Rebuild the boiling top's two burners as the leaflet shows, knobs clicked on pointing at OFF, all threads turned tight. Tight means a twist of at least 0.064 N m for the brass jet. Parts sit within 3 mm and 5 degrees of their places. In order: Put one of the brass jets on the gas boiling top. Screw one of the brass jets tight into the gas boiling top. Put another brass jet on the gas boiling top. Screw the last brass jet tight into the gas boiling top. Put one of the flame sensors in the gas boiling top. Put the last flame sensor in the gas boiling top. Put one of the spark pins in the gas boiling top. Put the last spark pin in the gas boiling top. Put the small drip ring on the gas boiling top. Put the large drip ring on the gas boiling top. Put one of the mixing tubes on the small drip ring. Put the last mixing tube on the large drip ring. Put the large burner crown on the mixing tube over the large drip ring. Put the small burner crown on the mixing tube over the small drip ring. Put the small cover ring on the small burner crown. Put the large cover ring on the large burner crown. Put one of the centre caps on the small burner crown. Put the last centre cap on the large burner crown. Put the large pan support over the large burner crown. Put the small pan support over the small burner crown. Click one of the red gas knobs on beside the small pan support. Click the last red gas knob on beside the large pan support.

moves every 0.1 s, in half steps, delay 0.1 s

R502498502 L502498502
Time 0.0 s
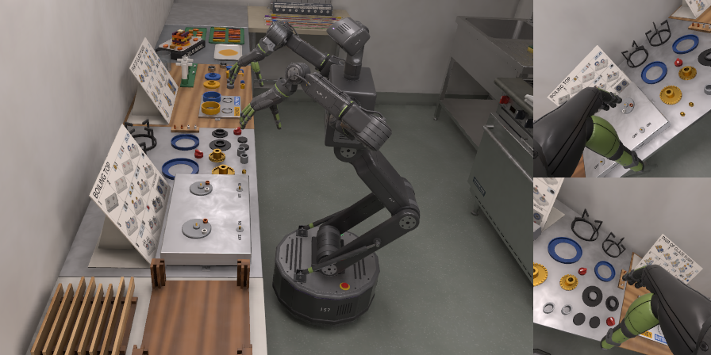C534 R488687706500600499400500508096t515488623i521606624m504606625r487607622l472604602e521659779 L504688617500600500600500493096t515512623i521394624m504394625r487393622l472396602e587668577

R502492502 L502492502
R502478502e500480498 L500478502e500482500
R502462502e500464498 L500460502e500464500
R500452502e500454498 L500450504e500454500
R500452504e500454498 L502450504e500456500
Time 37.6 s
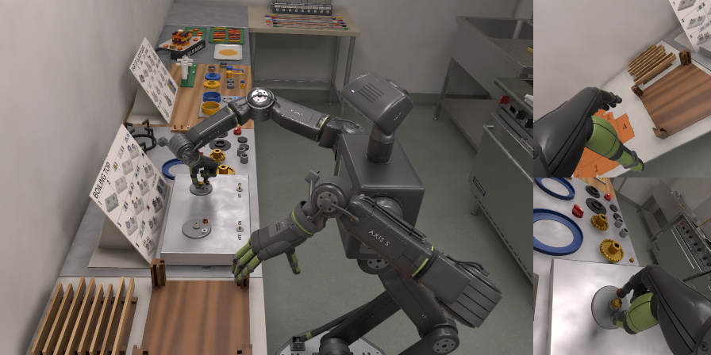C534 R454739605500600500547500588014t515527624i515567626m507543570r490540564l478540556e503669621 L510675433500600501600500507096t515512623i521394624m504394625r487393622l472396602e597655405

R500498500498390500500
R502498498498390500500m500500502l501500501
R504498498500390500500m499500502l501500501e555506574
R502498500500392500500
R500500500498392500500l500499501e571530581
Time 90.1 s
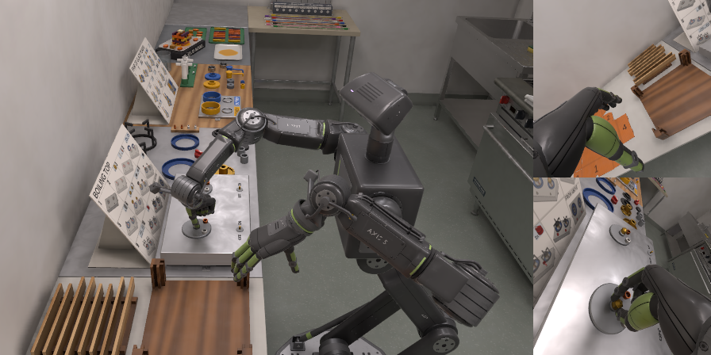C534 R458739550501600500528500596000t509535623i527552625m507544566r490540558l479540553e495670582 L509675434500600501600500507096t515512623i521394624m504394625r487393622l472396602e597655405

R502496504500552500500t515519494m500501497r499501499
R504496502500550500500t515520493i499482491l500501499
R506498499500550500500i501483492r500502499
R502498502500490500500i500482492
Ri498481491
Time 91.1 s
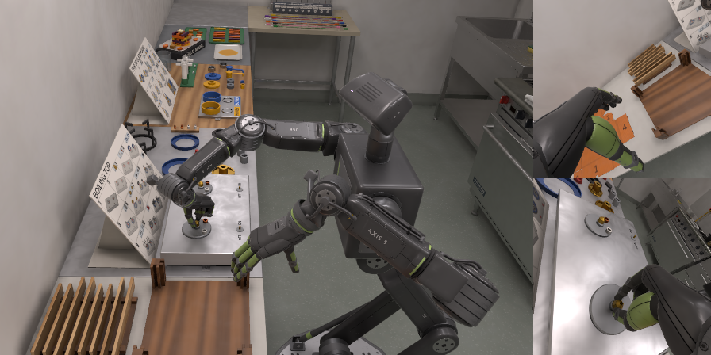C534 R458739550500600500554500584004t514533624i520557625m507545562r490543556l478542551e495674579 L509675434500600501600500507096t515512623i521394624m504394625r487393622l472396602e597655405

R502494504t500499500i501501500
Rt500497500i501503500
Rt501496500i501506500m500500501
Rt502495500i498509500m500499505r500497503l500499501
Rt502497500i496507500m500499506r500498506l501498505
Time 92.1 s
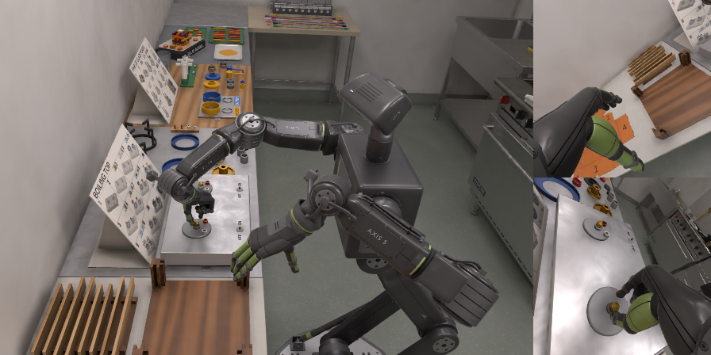C534 R458735551500600500554500584014t515527624i516567626m507543573r490540563l479539558e495673580 L509675434500600501600500507096t515512623i521394624m504394625r487393622l472396602e597656405

R499472559500482500500r500500502e507452545
R499474581500478500500m499500501r500500502l500500501
R502480592498478500500
R507488596498480500500
R508496594500482500500
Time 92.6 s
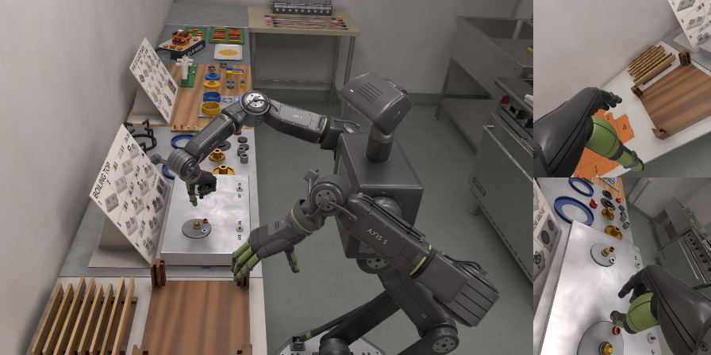C534 R457729569500600500538500593013t515527624i516567626m506543574r490540565l479539560e497662595 L509675434500600501600500507096t515512623i521394624m504394625r487393622l472396602e597655405

R510502585502486500500
R510506569502488500500
R506508550500492500500
R503506528
hold
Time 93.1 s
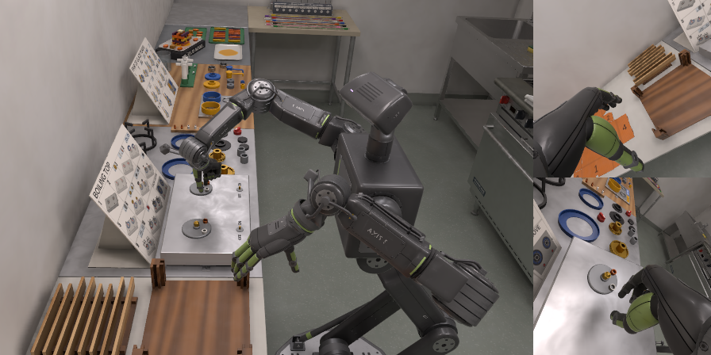C534 R459731588500600500527500596013t515527624i516567626m506543574r490541565l479539560e502660613 L509674434500600501600500507096t515512623i521394624m504394625r487393622l472396602e597656405

hold
hold
hold
Ri499501500
Rt500494501i499508501
Rt500481502i499521501
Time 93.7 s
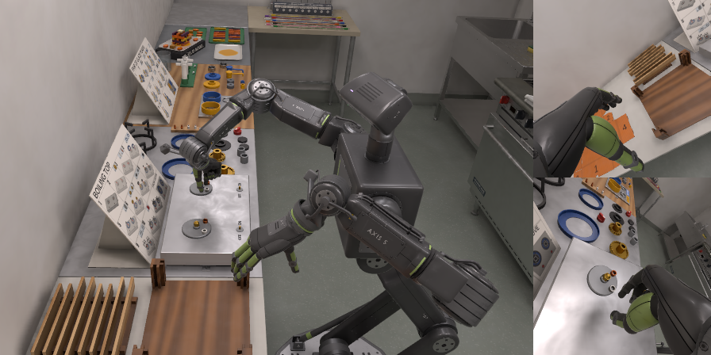C534 R459731588500600500527500596014t515527624i515567626m506543574r490541565l479539560e502660614 L509675434500600501600500507096t515512623i521394624m504394625r487393622l472396602e597656405

Rt500469500i500531499
Rt500469498i500529497
Rt501479497
Rt500490498
hold
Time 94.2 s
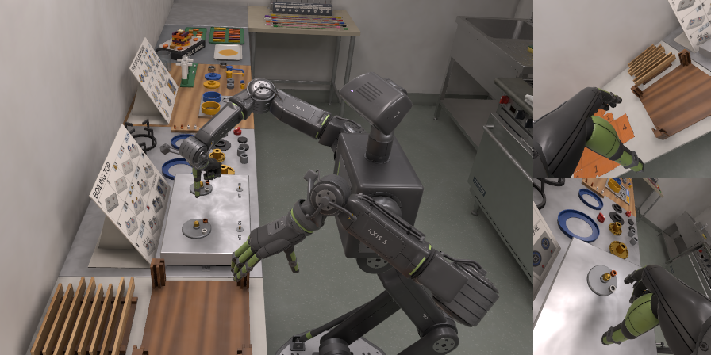C534 R459731588500600500527500596068t515491624i515604624m506543574r490541565l479539560e502660614 L509675434500600501600500507096t515512623i521394624m504394625r487393622l472396602e597656405

hold
hold
hold
B500496502
B500486506
B500475512
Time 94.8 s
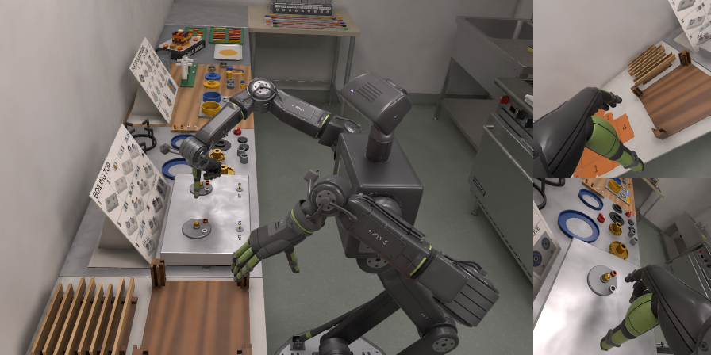C534 R458730588500600501527499596072t515488623i515605624m506543574r490541565l479539560e502660615 L510675434500600501600500507096t515512623i521394624m504394625r487393622l472396602e597656406

B501464517
B501454520
B501446524
B502440527
B502436529
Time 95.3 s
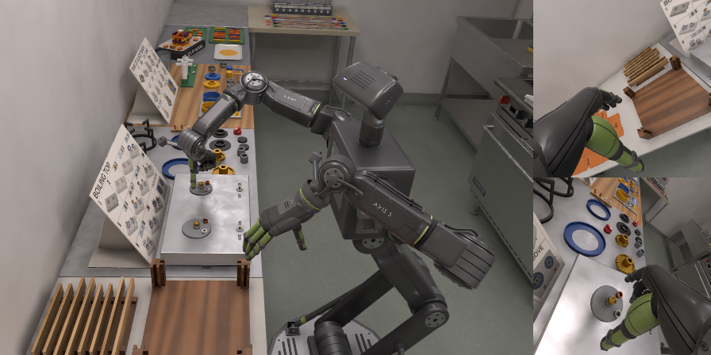C534 R452731603500600500520500598072t515488623i515605624m506543574r490541565l479539560e495660630 L515674453500600500599500515096t515512623i521394624m504394625r487393622l472396602e603655427

B502435529
B502436529
B502437529
B502442527
B502448524
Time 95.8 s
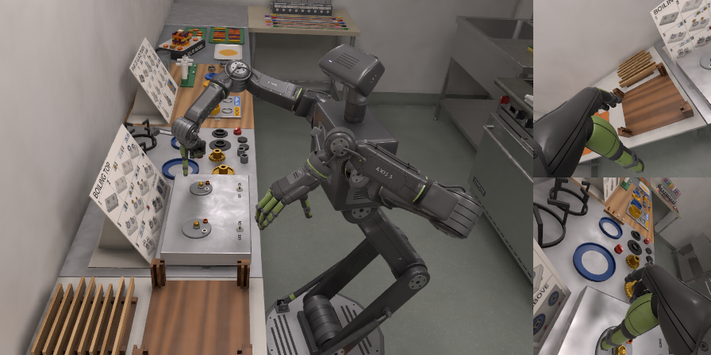C534 R442731622500600500509500600072t515488623i515605624m506543574r490541565l479539560e481660653 L520674480500600501597500525096t515512623i521394624m504394625r487393622l472396602e611656464

B501457520
B500466515
B500477510
B500488505
hold
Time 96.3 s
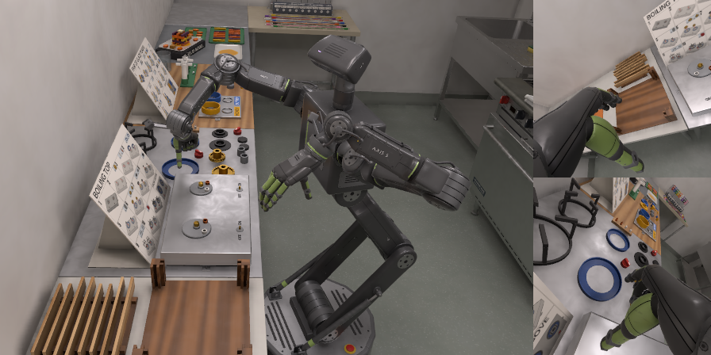C534 R434731632500600500503500600072t515488623i515605624m506543574r490541565l479539560e471660667 L521674495500600500595500531096t515512623i521394624m504394625r487393622l472396602e613656487

hold
hold
hold
hold
hold
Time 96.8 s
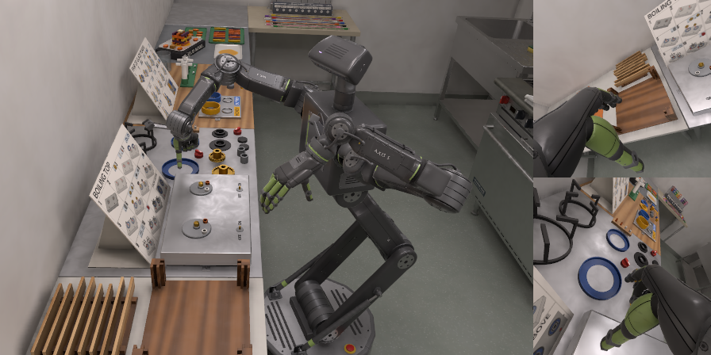C534 R435731631500600500503500600072t515488623i515605624m506543574r490541565l479539560e471660667 L521675494500600501595500531096t515512623i521394624m504394625r487393622l472396602e613656488

hold
hold
hold
hold
hold
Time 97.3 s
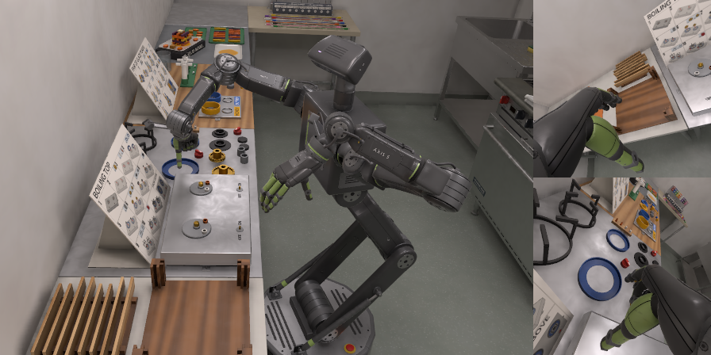C534 R435731631500600500503500600072t515488623i515605624m506543574r490541565l479539560e471660668 L521675494500600501595500531096t515512623i521394624m504394625r487393622l472396602e613656488

hold
hold
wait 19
R497502525500496500500t500508502i500492502
R489504549500490500500t500516501i500483499
R484510574498484500500t500515499i500484497
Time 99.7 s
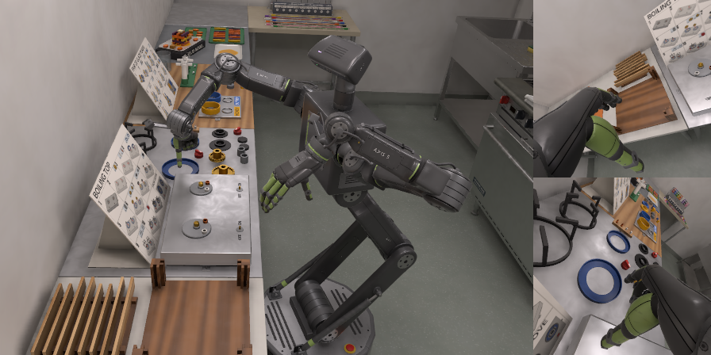C534 R434731635500600501501499600065t515492624i515600625m506543574r490541565l479539560e471660669 L521675494500600501595500531096t515512623i521394624m504394625r487393622l472396602e613656488

R480514591500478500500t500510496i500488490
R479518603500472500500t500509490i501488484
R477518603500470500500t501511484i502489487
R478518605500470500500t501510486i502490493
R479516603500472500500t501511492i501491499e538526586
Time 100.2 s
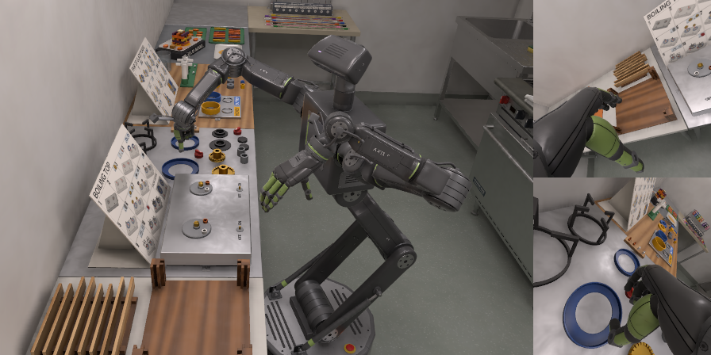C534 R428736660500600500477500597030t516514611i516575608m506543574r490541565l479539560e476661690 L521674495500600501595500531096t515512623i521394624m504394625r487393622l472396602e613656488

R479516601500474500500t501510497i501489500e544546592
R480514605500474500500t501511499i500495500e548544583
R478512607500476502500t501508500i501496500e550538573
R477512603500476502500t500503501i500499500e551530563
R479514603500478500500t500495500i501495499m500500499l500500499
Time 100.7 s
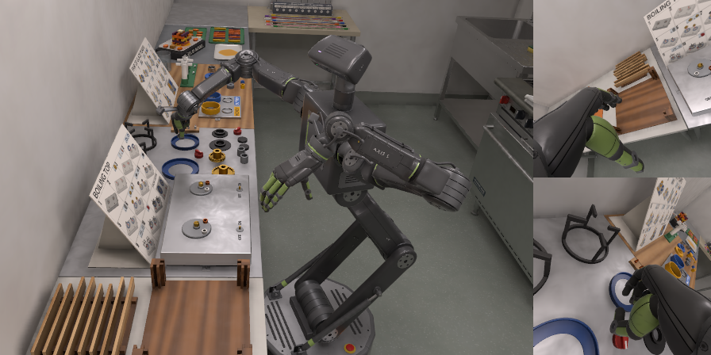C534 R422740688500600500455500589010t517529606i518565608m506543574r490541565l479539560e488670712 L521674495500600501595500531096t515512623i521394624m504394625r487393622l472396602e613656488

R479512603500480500500t500498500i500499500m500501500l500499500
R477514601500480502500t500501499i500498499
R477518601500480502500t500507498i500495498m500500498r500500498l500500498
R477520601500480500500t500501500i500499500m500500501r500500501l500501500
R475522599500480500500t500504499i500497499m500500499r500500499l500501499
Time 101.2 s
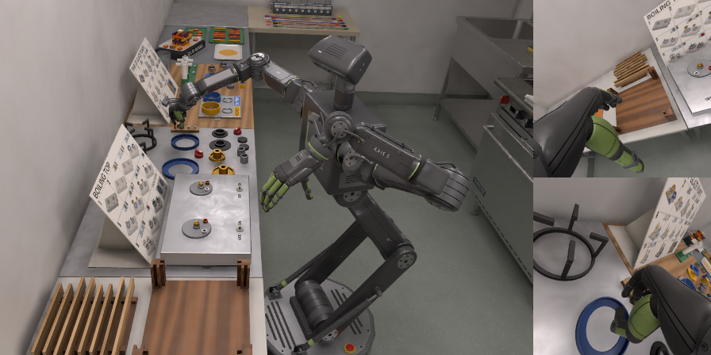C534 R415745715500600500438500579007t517530605i518561607m506543573r491540565l479539558e500677723 L521674495500600501595500531096t515512623i521394624m504394625r487393622l472396602e613656488

R474528595500478502500t500500501i499503501m500500502r500500501l500500501
R475530585500476502500
R481526565500480502500
R486518540500486502500i500501500
R492508517500492502500
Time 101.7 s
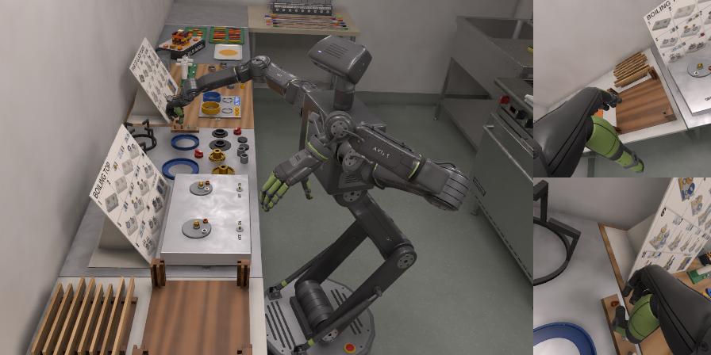C534 R409752738500600500424500565008t517531606i518563608m506543574r491540566l478539559e502680725 L521674495500600500595500531096t515512623i521394624m504394625r487393622l472396602e613656488

hold
hold
R502496498
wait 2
R502498498
R503498494
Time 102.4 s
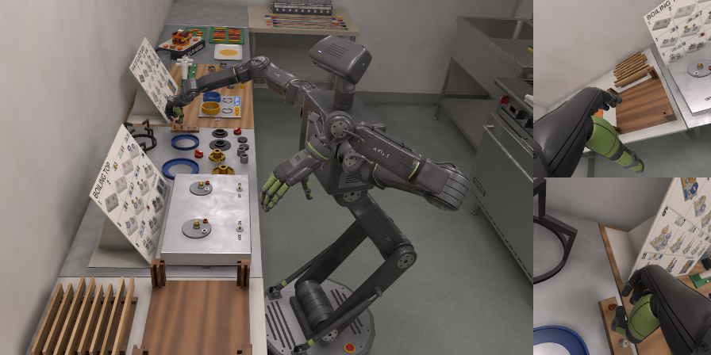C534 R409753739499600500423500564008t517531606i518564608m506543575r491540566l478539559e501681724 L521674495500600501595500531096t515512623i521394624m504394625r487393622l472396602e613656488

hold
hold
R500498500
hold
R500502498500500498500
R502512498
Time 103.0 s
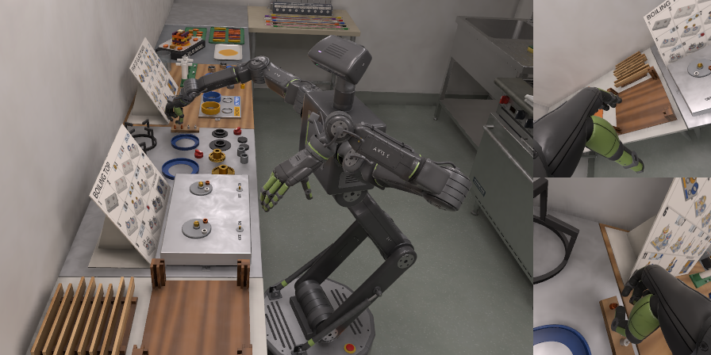C534 R409753739499600500423500564008t517531606i518564608m506543575r491540566l478539559e501681725 L521674495500600500595500531096t515512623i521394624m504394625r487393622l472396602e613656488

R502520498
R502524498
R500520498t500505500i500495500
R500510500
R502502500i500495500
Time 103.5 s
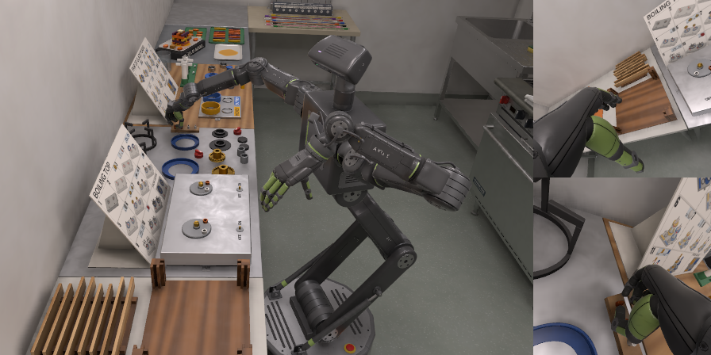C534 R409758738500600500423500564007t517532606i518563608m506543574r491540566l478539559e499682723 L521674495500600500595500531096t515512623i521394624m504394625r487393622l472396602e613656488

Ri500495500
R502498500t500501500i501495500
Rt500499500i501495500
Rt500499499i500499499
Rt500503498i500498498m500500498r500500499l501500499
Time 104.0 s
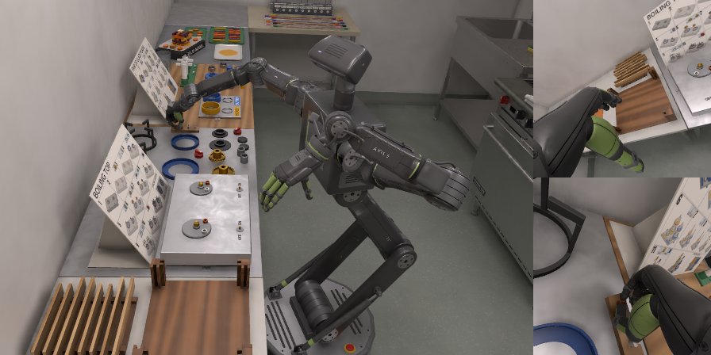C534 R409759738500600500423500564000t517535607i519556608m506543574r491540566l478539559e499682723 L521674495500600501595500531096t515512623i521394624m504394625r487393622l472396602e613656488

Rt501503498m500500497r500500497l501500497
R500494500t501504499i501497499m500500497
R502484498t501504499i501496499m500500497r499500497l500500497
R503476492t501505498i501496498m500500497r499500497
R509476477t500503499i500497499m500500497l500500498
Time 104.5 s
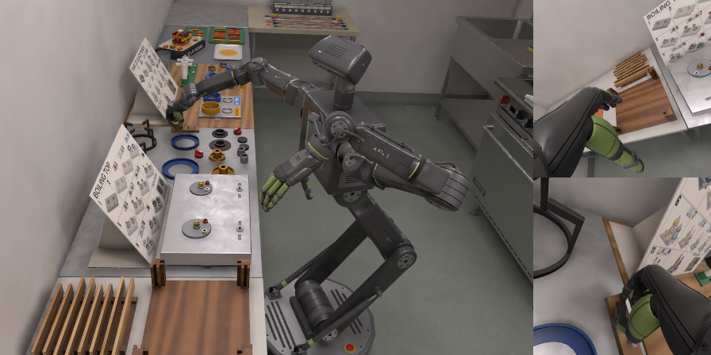C534 R409758738500600500423500564000t518535606i519555608m506543571r490540562l479539556e500682723 L521674495500600501595500531096t515512623i521394624m504394625r487393622l472396602e613656488

R517478454m500500497r500501498l500501498
R528476430
R532472412m500501498r500501499
R535470403t501504498i501496498r500501499
R535472401t501505497i501496497m500501498r500501498l500501499
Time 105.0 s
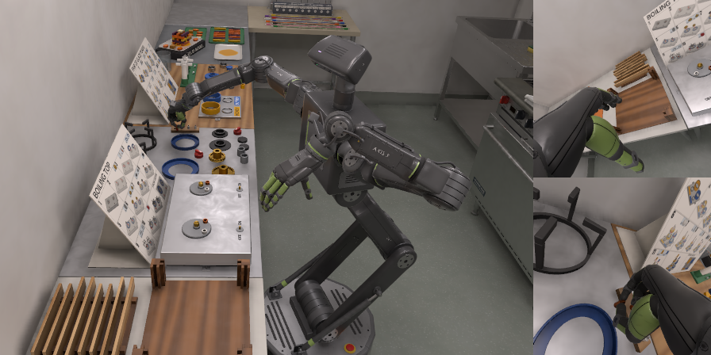C534 R414752724500600500423500564000t518535606i519555608m506544567r490541559l478540554e505681727 L521674495500600500595500531096t515512623i521394624m504394625r487393622l472396602e613656488

R535472399t501506497i501495497m500501498l500501498
R533472400i501494497r500501498
R533474400t501507497m500500498e480484486
R535474399i501493496r500501499
R533474398l500501499
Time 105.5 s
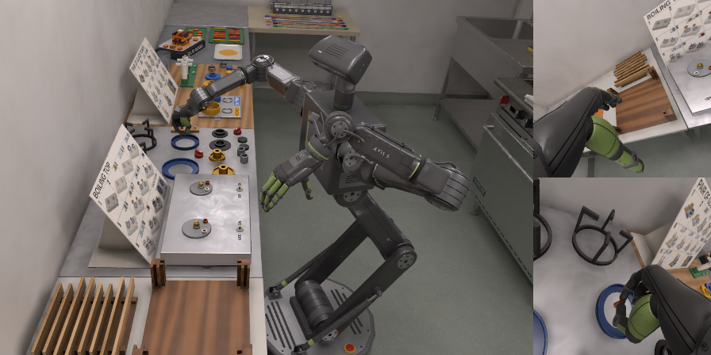C534 R423744698500600500423500564000t518535606i519555608m506545564r490542557l478541552e504679726 L521674495500600500595500531096t515512623i521394624m504394625r487393622l472396602e613656488

R533476400
R533478398i501494497r500500499
R531478400i501494496e450474453
R531478400t500505497i501496497e448472446
R531476402502500500500i501495497
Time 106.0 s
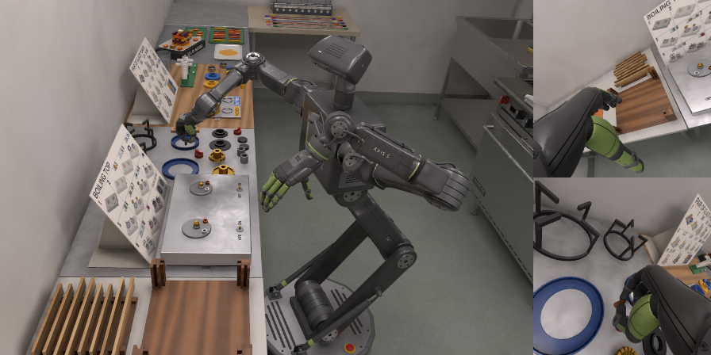C534 R432738670500600500423500564000t518535606i519555608m506545563r490543556l478542551e493674717 L521674495500600500595500531096t515512623i521394624m504394625r487393622l472396602e613656488

R531480400
R531482400t500503498i500497498m500500501r500500501l501499501
R531482400t501504498i501496498
R531480400i501497498m500500502r500500501
R529482400t500503498r500499501l500500501
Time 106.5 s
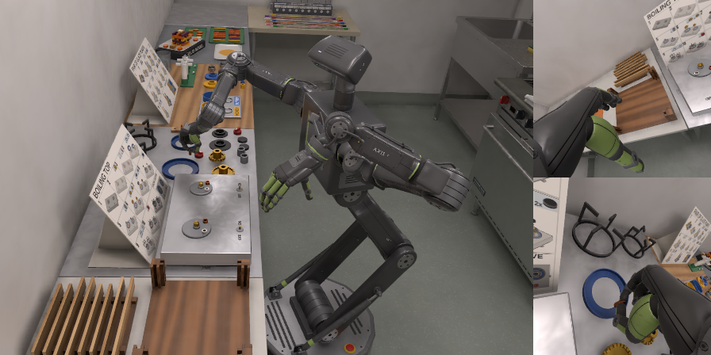C534 R440733643500600501423499564000t518535606i519555608m506545563r490543557l478541552e479668699 L521674495500600501595500531096t515512623i521394624m504394625r487393622l472396602e613656488

R529484400t500504498i500496498e465484407
R531486400t500505498e476464396
R529488400i501495497m500500499r499501499l501500499e484462393
R529490400t501506497i501494497e494462392
R529490400t501507496i501493496m500500498l500500499e500472393
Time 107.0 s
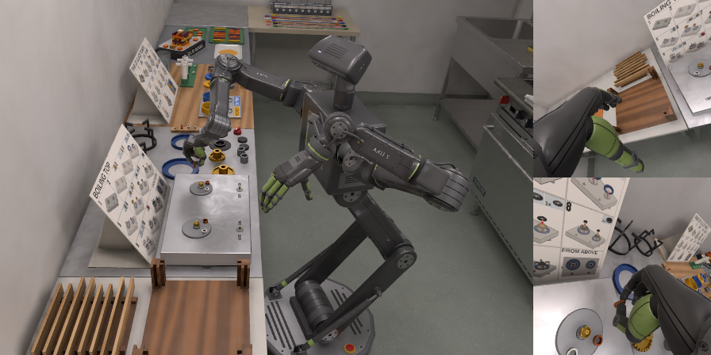C534 R448730615500600501423500564000t518535606i519555608m506545565r490542557l478541552e471662672 L521675494500600501595500531096t515512623i521394624m504394625r487393622l472396602e613656488

R529492400r500501499
R529496400
R529500402
R527504400
R527510400
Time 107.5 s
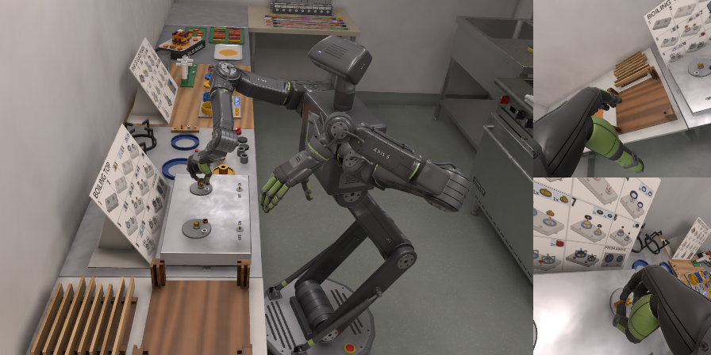C534 R456729587501600501423500564000t518535606i519555608m506545563r490543556l478541551e472660643 L521675494500600501595500531096t515512623i521394624m504394625r487393622l472396602e613656488

R527516400e522554407
R526524407e521580415
R522530423e524580427
R516528446
R510520467
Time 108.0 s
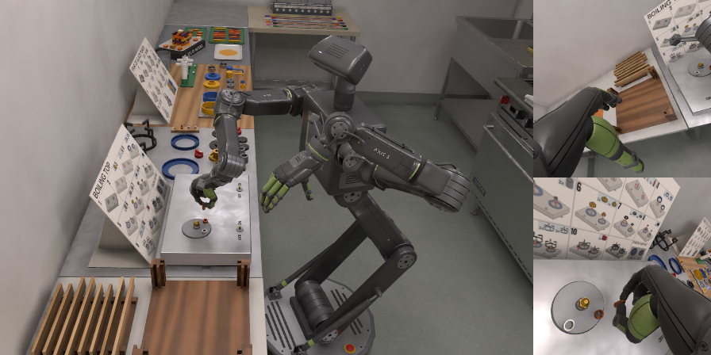C534 R462734561501600501423500564000t518535606i519555608m506545563r490543556l478541551e478674620 L521675494500600501595500531096t515512623i521394624m504394625r487393622l472396602e613655488

R505508487t500506497i501494497
Rt500504498i501496498
Rt500503498m500500501r500499500
Ri501497498m500500502r500499501l501500501
Rr500499502
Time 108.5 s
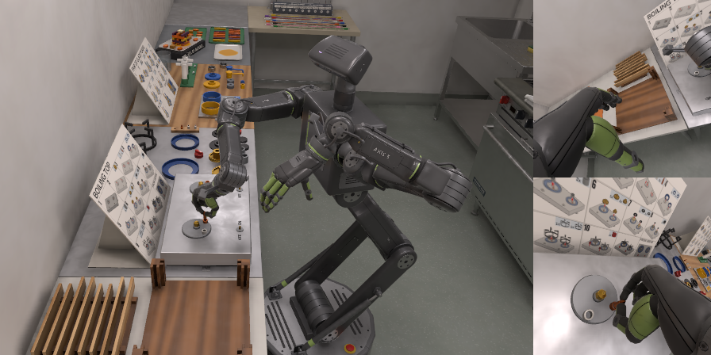C534 R464737556501600501423500564000t517535606i519555608m506545563r490543556l478541551e480677615 L521674495500600501595500531096t515512623i521394624m504394625r487393622l472396602e613655488

Rm500500502l501500502
R501496506
hold
hold
hold
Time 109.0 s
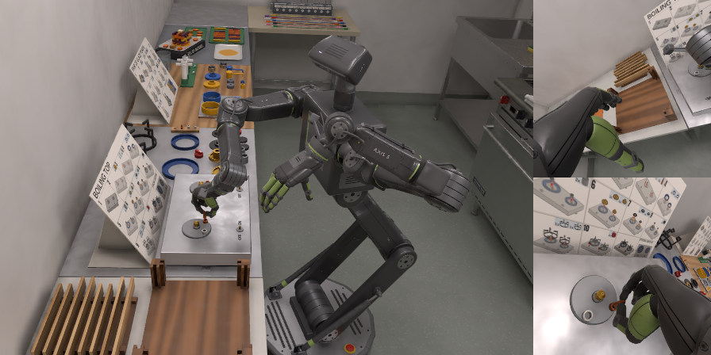C534 R463737557501600501423500564000t517535606i519555608m506545565r490542558l479541553e480677616 L521675494500600501595500531096t515512623i521394624m504394625r487393622l472396602e613655488

hold
R501504508
R501512510498500502500
R501514510
R503510506e498518502
R502504502
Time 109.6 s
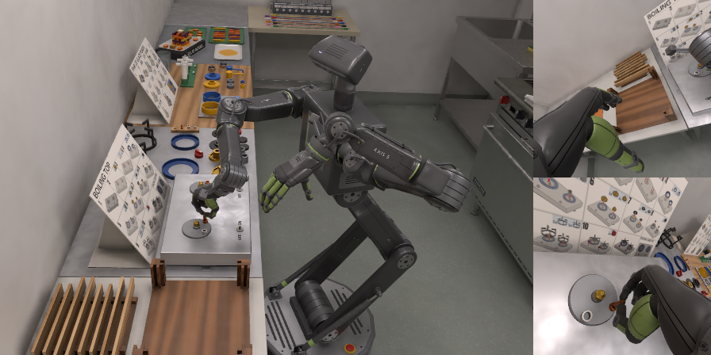C534 R463739558500600500423500564000t517535606i519555608m506545566r490542558l479541553e479678617 L521675494500600501595500531096t515512623i521394624m504394625r487393622l472396602e613655488

R502502502t501504499
Ri500496498
Rt501505498m500500499r500500499l500500499
Rt501507497i501495497m500500498r500501498
R500496502i501494497l500500498
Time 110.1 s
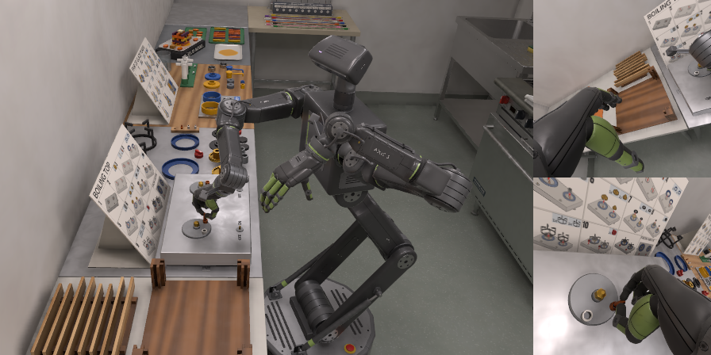C534 R463740558500600500423500564000t518535606i519555607m506544565r490542558l478541553e479680617 L521675494500600501595500531096t515512623i521394624m504394625r487393622l472396602e613655488

R500494502t501508497
R500494502t501507497m500501499r500500499
Rt501504498i501496498
Rt500503498i500497498m500500501r500500501l501500501
Rm500499502r500499501
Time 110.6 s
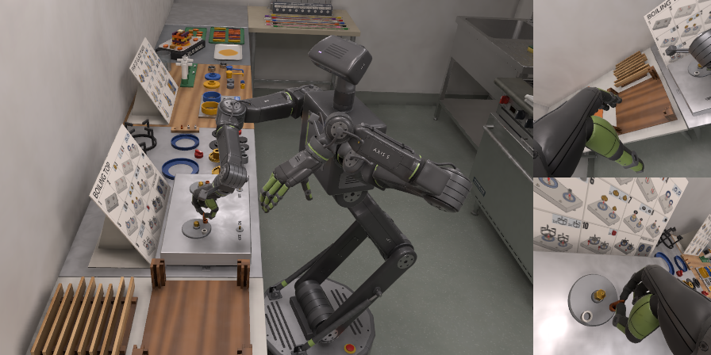C534 R463739558500600500423500564000t518535606i519555608m506545563r490543556l478541551e479679617 L521675494500600501595500531096t515512623i521394624m504394625r487393622l472396602e613655488

Rr500499502l501500502
R502498504
R504498504
R504500504
R504504504
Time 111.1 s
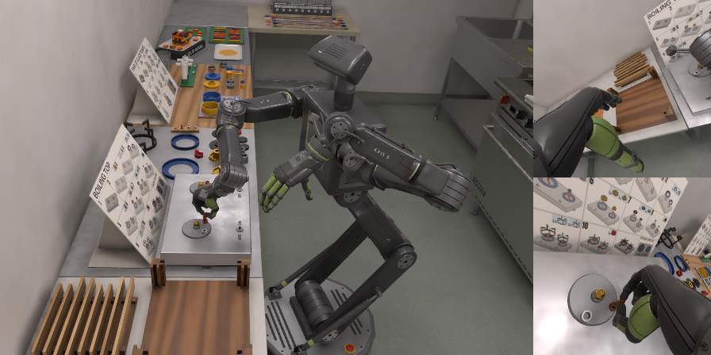C534 R463739558500600500423500564000t518535606i519555608m506544565r490542558l479541553e479679617 L521675494500600501595500531096t515512623i521394624m504394625r487393622l472396602e613655488

hold
hold
hold
R500502500t500506498i501495498m500500502
R500506500t501509496i502491496m500500501
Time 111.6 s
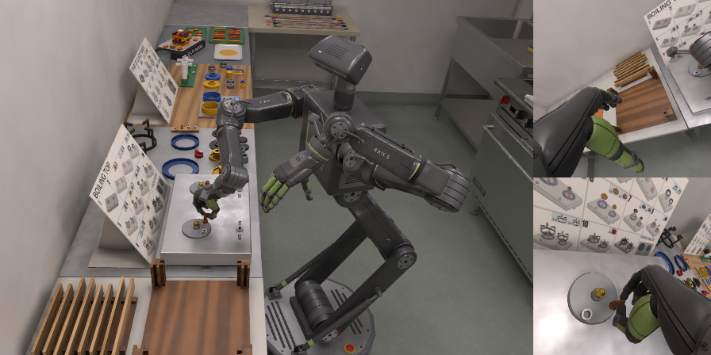C534 R464740558500600500423500564000t518535606i519555608m506544565r490542559l479541553e479680617 L521675494500600501595500531096t515512623i521394624m504394625r487393622l472396602e613655488

R502512500t501512494i502489494m500500499r500501499l500500499
R502516502t502514492i503487492r500501498
R502520502t502516491i501485490m500501498l500500498
R502524502t503518490i502483489e502526500
R500526502t503520488i504481487e502536498
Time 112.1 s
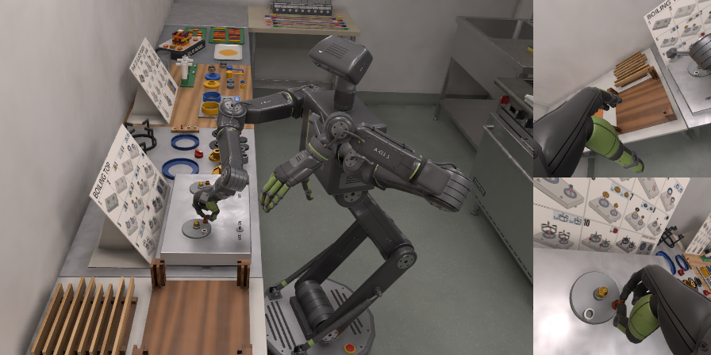C534 R464742557499600500423500564000t517536606i519555608m506545564r490543557l478541552e479681616 L522674495500600501595500531096t515512623i521394624m504394625r487393622l472396602e613655488

R500528502t504522486i505479485m500500499r499500499e502532500
R500530502l500501500
Rt503522487i504480486
R500528502
hold
R500524502
R500512502
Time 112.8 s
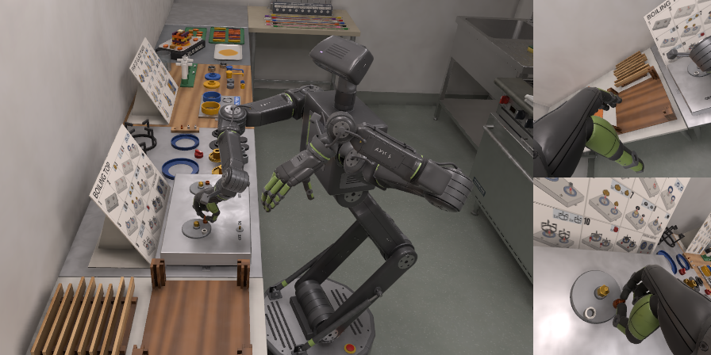C534 R464743557498600499423499564000t517535605i519556606m506545563r489543556l478542551e479685617 L522674495500600501595500531096t515512623i521394624m504394625r487393622l472396602e613656488

R500498502t502517491i503484491
R500496502t501506497i501494497
R500494502t500499499i500501499
Rt500496500i500503499
Rt500495500i500505499
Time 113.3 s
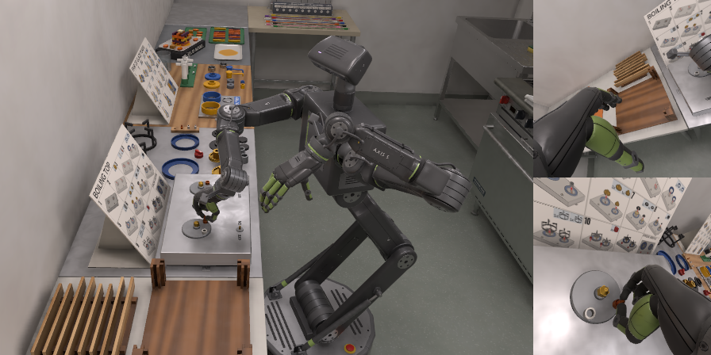C534 R464742557500600500423500564001t517535605i519556607m506545563r489543556l478542551e479684617 L521675494500600501595500531096t515512623i521394624m504394625r487393622l472396602e613656488

Rt500496500i499505500m500500501r500500501
Rt500499500i499504501m500499505r500498504l500500503
R500494504i499503501m500498507r500499503l501498505
R500480504t500500501m500499507r500498506l501497506
R501466508m500500506l500499503
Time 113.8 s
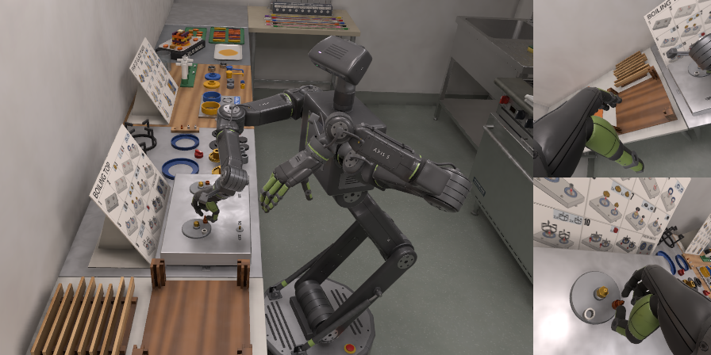C534 R464741557500600500423500564007t517531605i518562607m506543569r490541560l478541555e479684617 L521675494500600501595500531096t515512623i521394624m504394625r487393622l472396602e613656488

R495466531r500499505l500500502
R491474559r500500502l500500502
R484484586m500500501r500500502e464478574
R480490605m500500501e466456588
R478492609l501500501e476434589
